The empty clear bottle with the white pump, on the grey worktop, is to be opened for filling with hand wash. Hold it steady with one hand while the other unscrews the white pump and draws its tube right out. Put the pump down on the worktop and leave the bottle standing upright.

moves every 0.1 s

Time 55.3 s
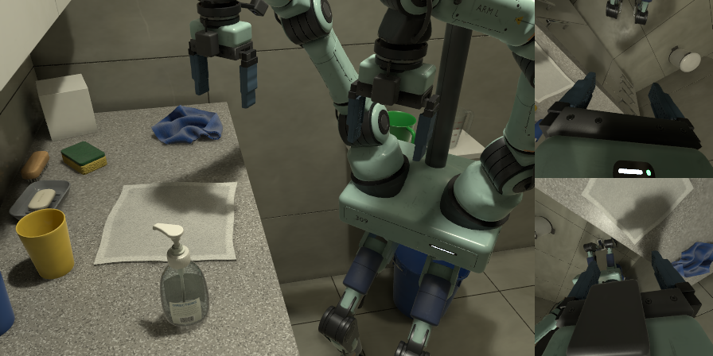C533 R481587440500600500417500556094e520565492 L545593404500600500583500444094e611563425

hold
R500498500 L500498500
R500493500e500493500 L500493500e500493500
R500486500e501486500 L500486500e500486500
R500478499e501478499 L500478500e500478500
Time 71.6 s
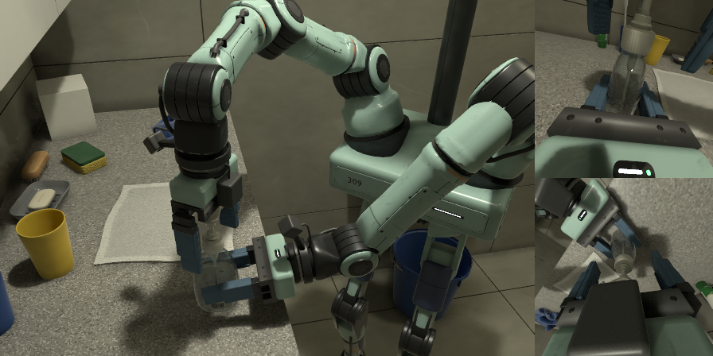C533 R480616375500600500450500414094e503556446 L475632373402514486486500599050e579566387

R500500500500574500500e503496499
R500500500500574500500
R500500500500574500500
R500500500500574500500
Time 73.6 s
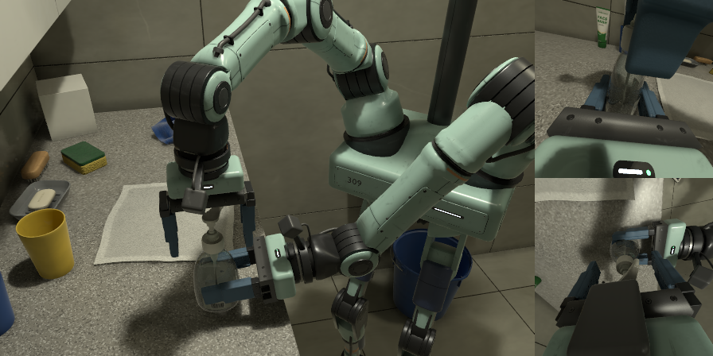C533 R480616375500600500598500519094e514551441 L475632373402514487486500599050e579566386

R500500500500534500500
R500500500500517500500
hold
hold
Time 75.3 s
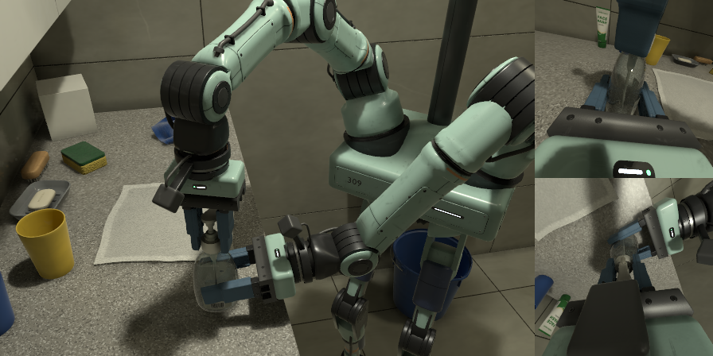C533 R480616375500600500599500486031e515551440 L475632373402514487486500599050e579566387

R499500500500447501500
R499500500500436500500
R499500500500431500500
R499500500500429500500
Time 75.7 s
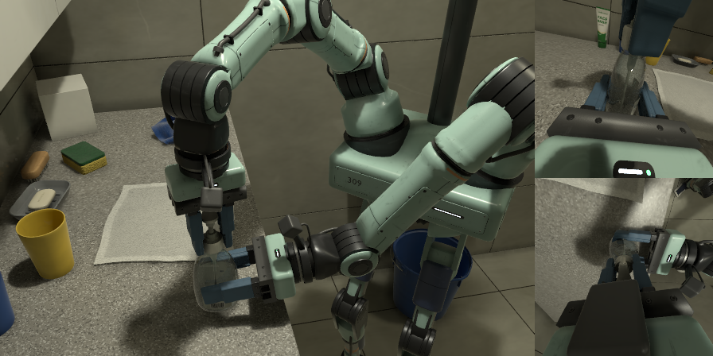C533 R480615375500600500588500548031e513551441 L475632373402514486486500599050e579566387

R499500500500428500500
R500500500500427500500
R500500500500427501500
R500500500500427501500
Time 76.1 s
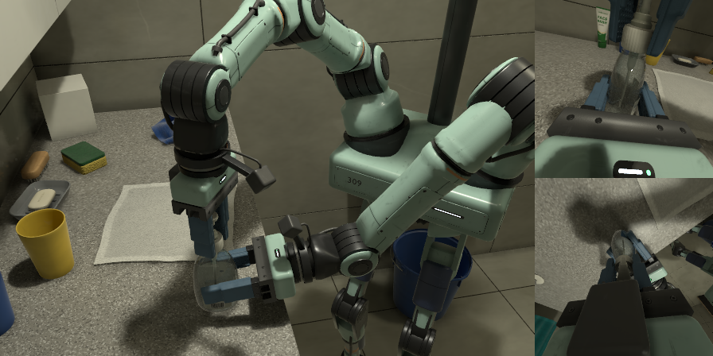C533 R480615374500600500527500596031e510551443 L475632373402514486486500599050e579566387

R499500500500427500500
R499500500500427500500
R499499500500427500500
R499499500500428501500
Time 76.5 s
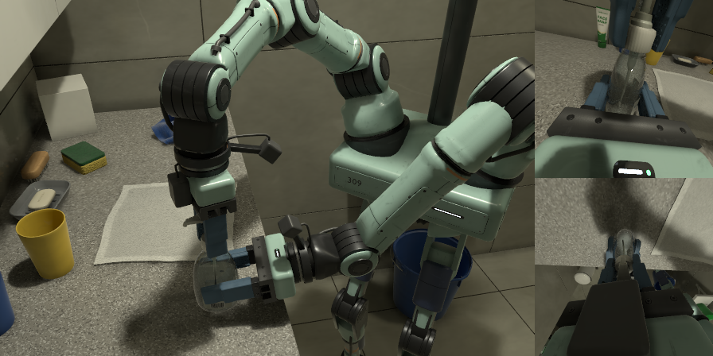C533 R480615374500600500449500586031e508552444 L475632373402514486486500599050e579566387

R500499500500428501500
R500498500500428501500e491506504
R500498500500427501500
R499498500500427501500
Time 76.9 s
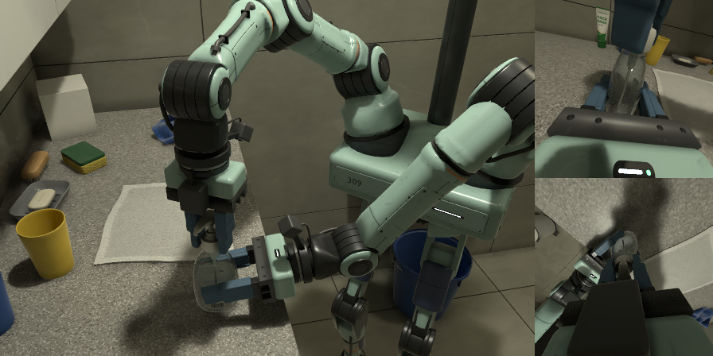C533 R480615374500600500403500524031e505554445 L475632374402514487486500599050e579566387

R499497500500427500500
R499497500500427501500
R499497500500428501500
R500497500500428501500
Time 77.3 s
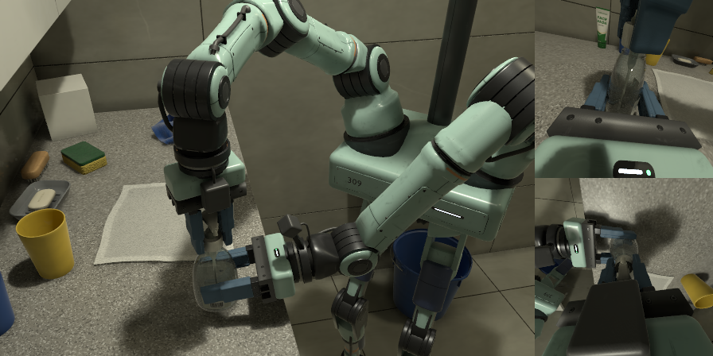C533 R480615374500600500415500447031e503556446 L475632373402514487486500599050e579566387

R500497500500427501500
R500497500500436500500
R499497500500452500500
R500497500500470500500
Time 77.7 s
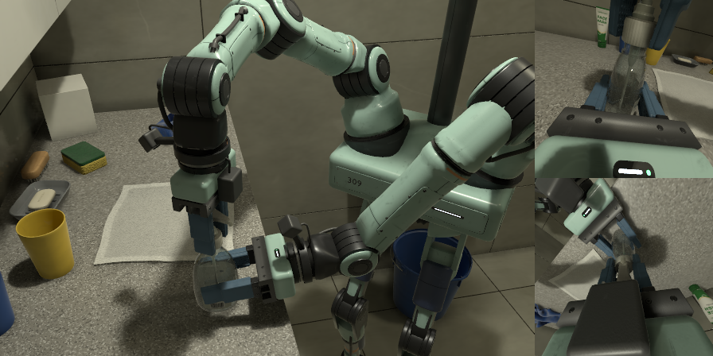C533 R480614374500600500471500404031e502557446 L475632374402514487486500599050e579566387

hold
R500501500
R500501500500498500500
hold
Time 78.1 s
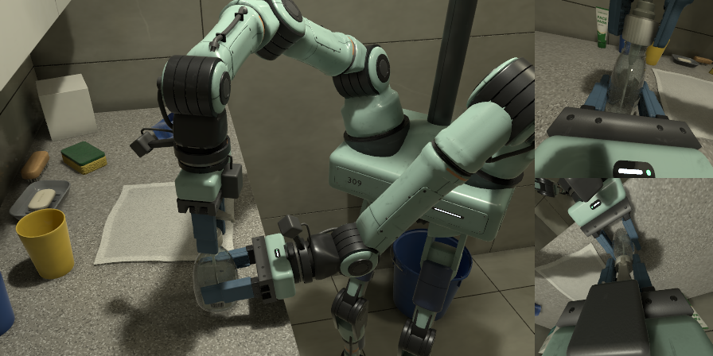C533 R480614375500600500484500401031e502557446 L475632374402514487486500599050e579566387

hold
R500494500500502500500
R500487500500504500500
R500476501498507501500
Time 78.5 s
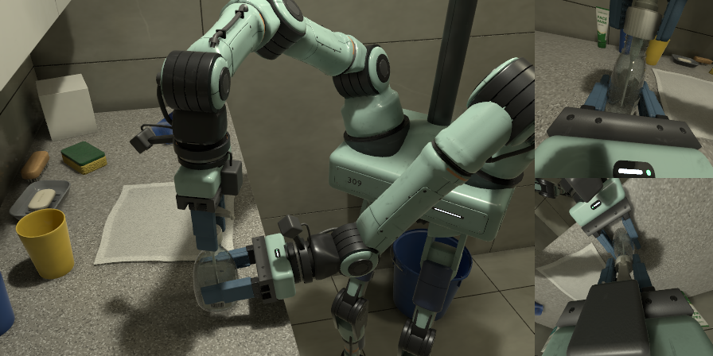C533 R480612375500600500482500402031e502557446 L475632374402514487486500599050e579566387

R501467502496509502500
R503461505492511504500
R505458508488512506500
R507458513484513507500
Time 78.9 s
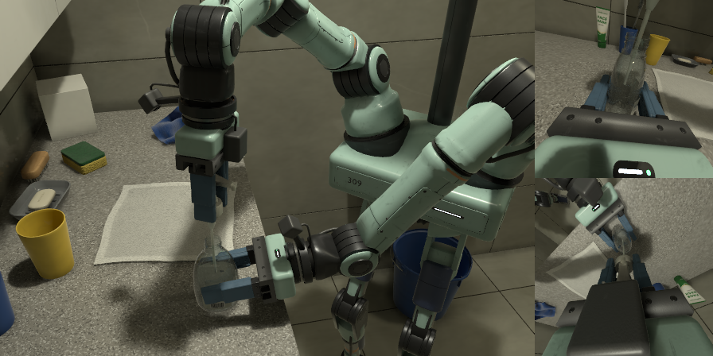C533 R480601376496600493472492404031e504549452 L475633374402514487486500599050e579566387

R509459517482513507500
R512462521481513507500
R514466524482512506500
R513472523484510505500
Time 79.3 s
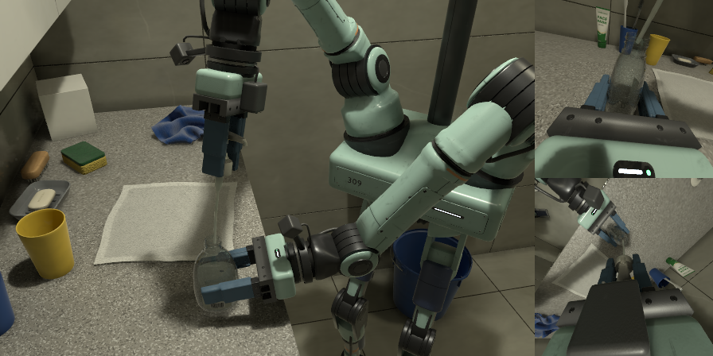C533 R484587383484595472459468414031e507534470 L475632374402514487486500599050e579566387

R511479520488507504500
R507487512492504502500
hold
R501498502499501500500
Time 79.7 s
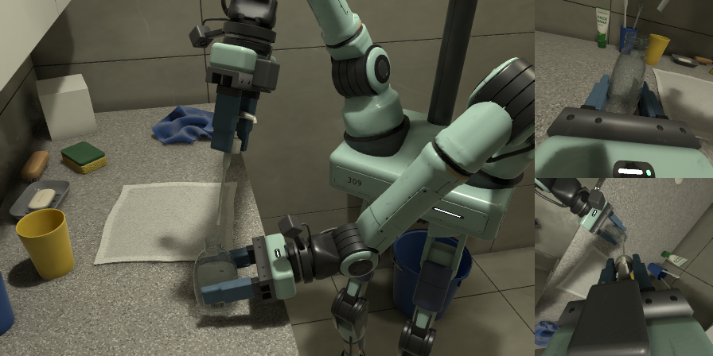C533 R486583387480591465456459420031e512527481 L475632374402514487486500599050e579566387

hold
hold
hold
R495501497498503499508 L500501500500500500510
R488503493496506498500 L500501500500500500526
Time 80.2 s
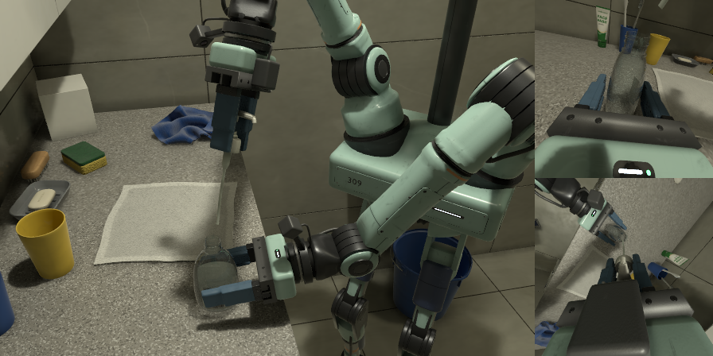C533 R486583386480591464454459421032e512527481 L475633374402514487486500599074e579566387

R477506488494512496500
R468509484492517494500 L500499500499500500516
R462511481490520493500 L505497501
R459512479489522492500 L513496502
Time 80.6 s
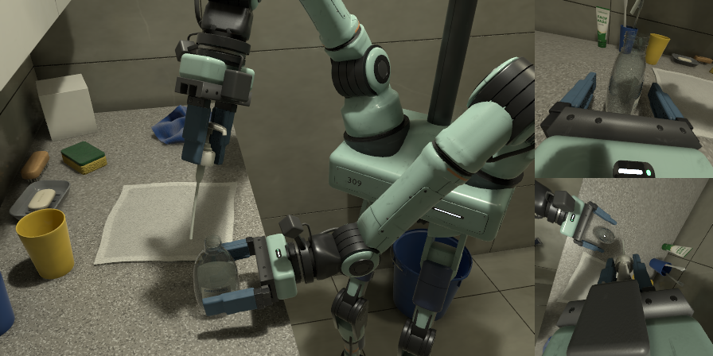C533 R478585382479590461441456432032e509530478 L475633374402514487486500599092e579566387

R458512479488522492500 L526493504
R459511479488522492500e483518484 L538491505
R458511479488522492500 L547489506
R458511479488522492500 L551488507
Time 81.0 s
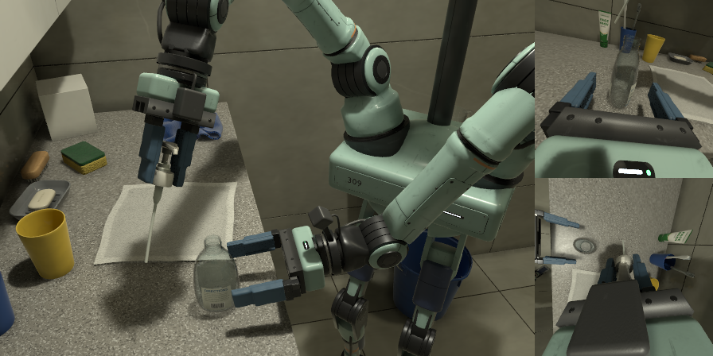C533 R463589375477586454421456458032e504535472 L488630375402514486486501599092e585560386

R458512480489522492500 L551488507
R460513480488522492500 L549488507
R465517483488522491500 L541490506
R470522485488521491500 L531492505
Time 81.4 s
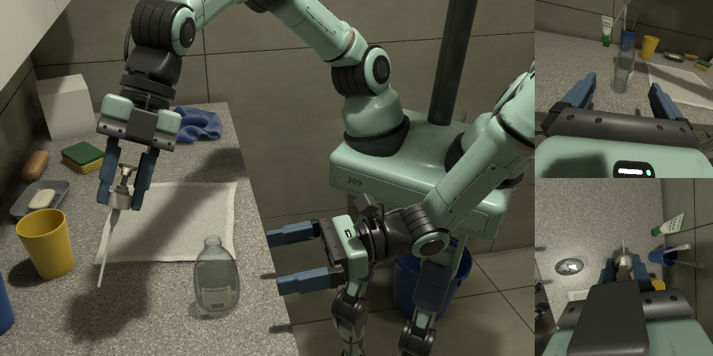C533 R450594368473582450410460484032e499542466 L503626377402514486486501599092e595553385

R475527487487520490500 L518495503
R477530488487520489500
R479532489487520489500
R480533490487520489500
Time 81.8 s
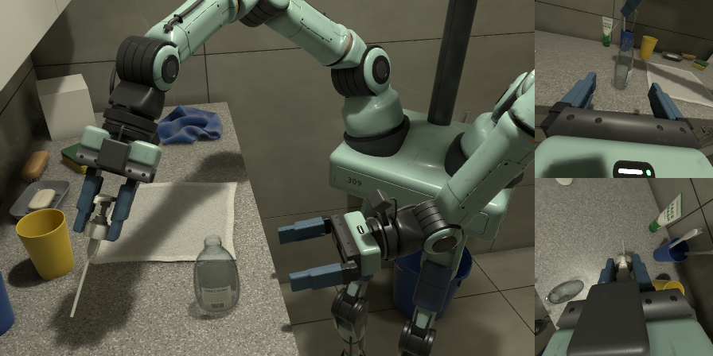C533 R443604365470578445405471510032e496548463 L506625378402514486486501599092e598551385

R480533490487519489500
R481533491487519489500
R480532491486519489500
R482533491487519489500
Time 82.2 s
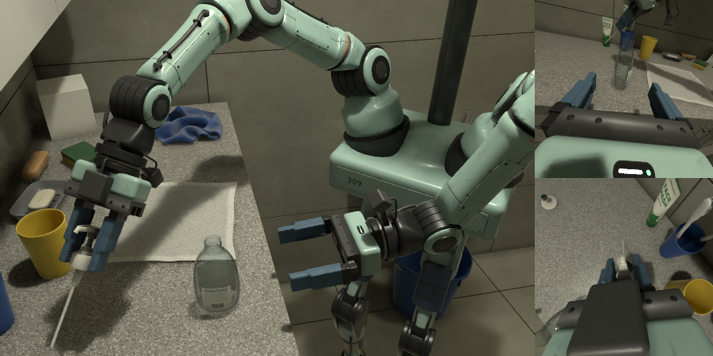C533 R437613362468574441406484531032e494553460 L506625378402514486486500599092e598551385

R486535494488516490500
R491536498491513492500
R498537505494509494500
R503536510496506496500
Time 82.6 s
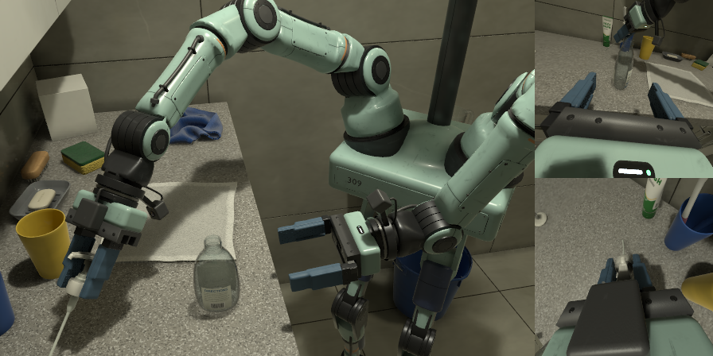C533 R434626361465570438412498547032e492558457 L506625378402514486486500599092e598551385

R507535513
R508533515
R508532513500500500508
R507530511
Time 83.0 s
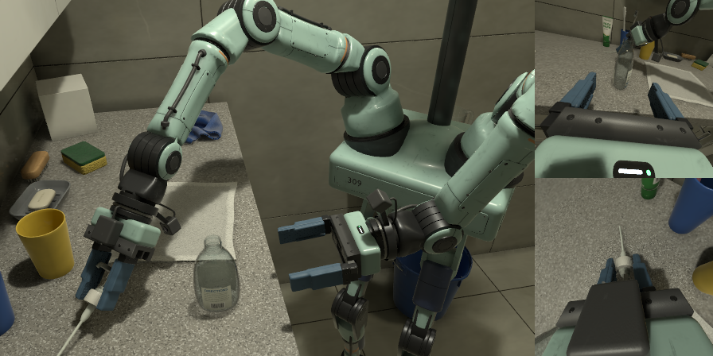C533 R436636365465569437413500549032e492558458 L506625378402514486486501599092e598551385

R505525508
R503518506
R502511504
hold
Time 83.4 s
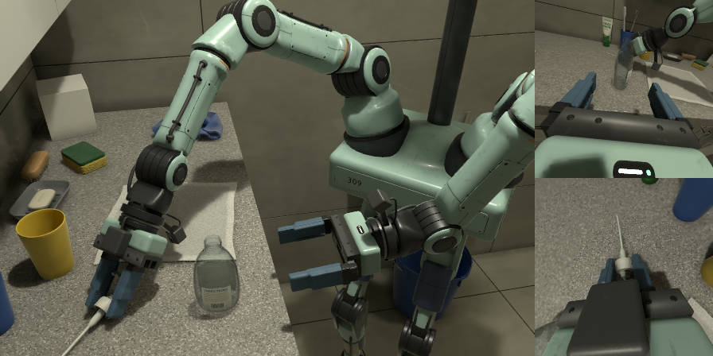C533 R437642367465569437413500549032e491560457 L506625378402514486486501599092e598551385

hold
hold
R501502501501500499540
R501502501501500499540
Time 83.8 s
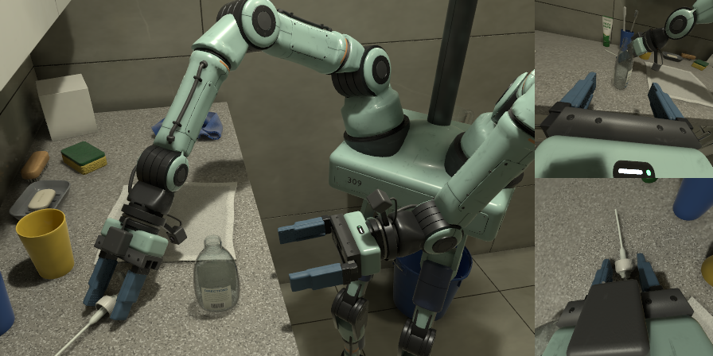C533 R437643368465570437413500549061e491559457 L506625378402514486486500599092e598551385

R500500500500500500529
L500500500
R500498500500500500508
R501491501
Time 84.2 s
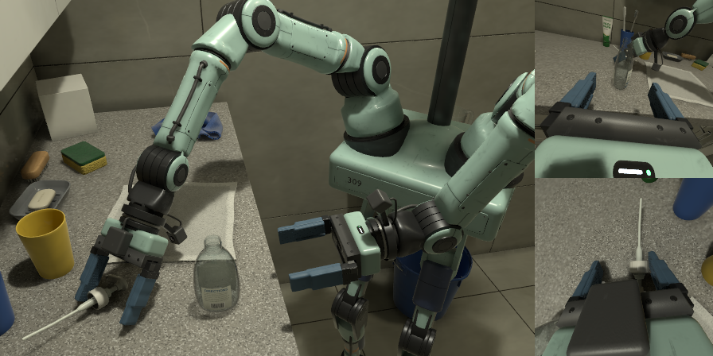C533 R437642368465570437413500549083e491559457 L506625378402514486486501599092e598551385

R502481503500500500511
R503468507
R504457512
R506449521
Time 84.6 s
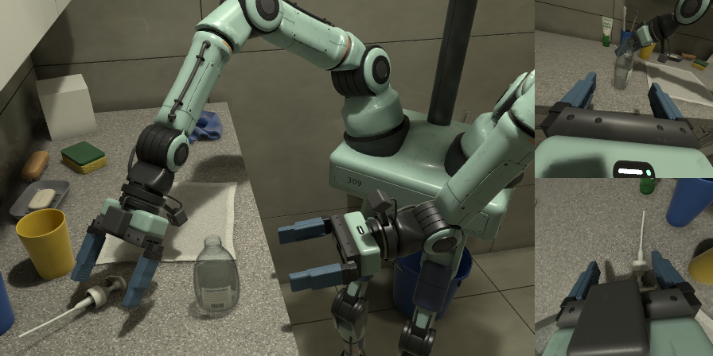C533 R438634369465569437413500549094e493554460 L506625378402514486486500599092e598551385

R507445530
R507449532
R506456529
R504472520
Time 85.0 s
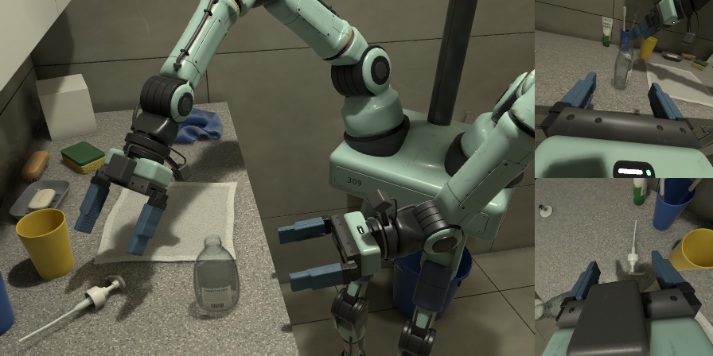C533 R440616380465569437413500549094e497542472 L506625378402514486486501599092e598551385

R503485510
hold
hold
hold
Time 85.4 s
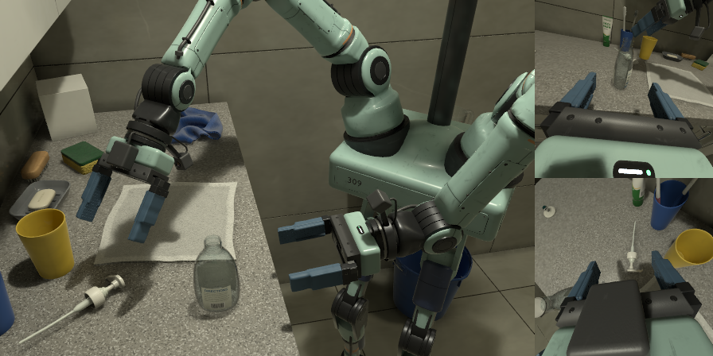C533 R441614381465569437413500549094e498540475 L506625378402514486486500599092e598551385

hold
hold
hold
hold
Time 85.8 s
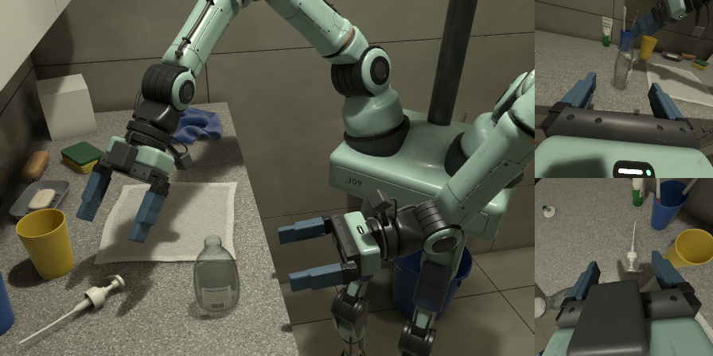C533 R441614381465569437413500549094e498540475 L506625378402514486486500599092e598551385

hold
hold
hold
hold
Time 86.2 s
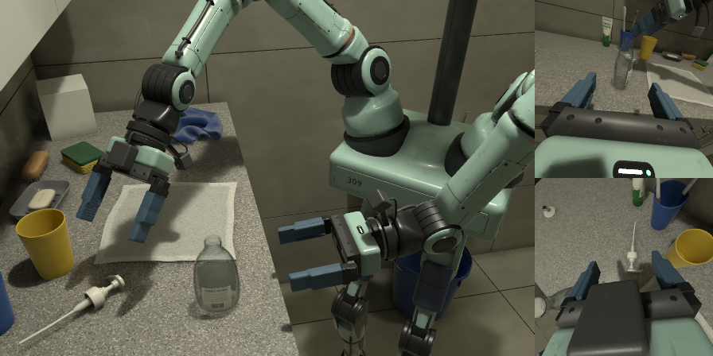C533 R441614381465569437413500549094e498540475 L506625378402514486486501599092e598551385

done
